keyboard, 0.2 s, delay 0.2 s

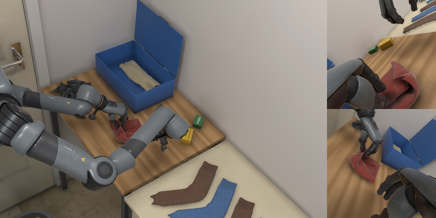R 82 1326 1150, 1 100 -1, -29 1 96, 41, tips 17 18 124, 26 75 125, 6 75 125, -15 75 121. L -88 1392 1298, 15 99 3, -97 15 -21, 0, tips 16 -36 124, 24 -51 125, 6 -49 125, -13 -48 121. Base. Camera 2242, 5 70 71, 100 -7 0

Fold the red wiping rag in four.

L> a4 f1 w3 q3 l2
